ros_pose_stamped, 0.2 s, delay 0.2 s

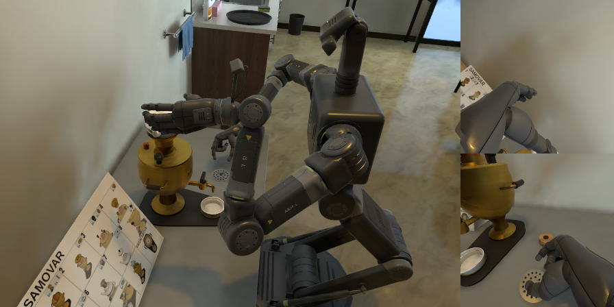R 389 -125 86, 0 65 -76, 100 0 1, 26, tips 15 18 125, 15 76 126, 6 44 74, -10 40 66, -21 39 60. L 491 242 515, 73 -64 -24, -66 -75 -1, 96, tips 15 12 123, 21 -106 124, 4 -106 125, -13 -107 122, -28 -104 102. Base. Camera 274 960 921, 6 -80 -60, -99 -12 6
right_pose: {position: {x: 0.3892, y: -0.1253, z: 0.0860}, orientation: {x: -0.662, y: -0.665, z: -0.246, w: 0.241}}
right_gripper: {position: 0.0262}
right_thumb: {thumb_x: 0.0146, thumb_y: 0.0184, thumb_z: 0.1246}
right_index: {index_x: 0.0149, index_y: 0.0757, index_z: 0.1256}
right_middle: {middle_x: 0.0061, middle_y: 0.0435, middle_z: 0.0742}
right_ring: {ring_x: -0.0097, ring_y: 0.0400, ring_z: 0.0662}
right_little: {little_x: -0.0215, little_y: 0.0386, little_z: 0.0596}
left_pose: {position: {x: 0.4909, y: 0.2421, z: 0.5152}, orientation: {x: 0.736, y: -0.278, z: 0.579, w: 0.215}}
left_gripper: {position: 0.0960}
left_thumb: {thumb_x: 0.0151, thumb_y: 0.0120, thumb_z: 0.1231}
left_index: {index_x: 0.0211, index_y: -0.1057, index_z: 0.1242}
left_middle: {middle_x: 0.0040, middle_y: -0.1062, middle_z: 0.1253}
left_ring: {ring_x: -0.0126, ring_y: -0.1069, ring_z: 0.1215}
left_little: {little_x: -0.0281, little_y: -0.1044, little_z: 0.1022}
base: {forward: 0.0000, left: 0.0000, turn_left: 0.000}

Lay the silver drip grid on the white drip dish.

right_pose: {position: {x: 0.3890, y: -0.1646, z: 0.0774}, orientation: {x: -0.663, y: -0.665, z: -0.245, w: 0.241}}
right_gripper: {position: 0.0204}
right_thumb: {thumb_x: 0.0151, thumb_y: 0.0236, thumb_z: 0.1238}
right_index: {index_x: 0.0155, index_y: 0.0682, index_z: 0.1248}
right_middle: {middle_x: 0.0061, middle_y: 0.0438, middle_z: 0.0735}
right_ring: {ring_x: -0.0097, ring_y: 0.0400, ring_z: 0.0652}
right_little: {little_x: -0.0213, little_y: 0.0386, little_z: 0.0597}
left_pose: {position: {x: 0.4907, y: 0.2417, z: 0.5154}, orientation: {x: 0.736, y: -0.278, z: 0.579, w: 0.215}}
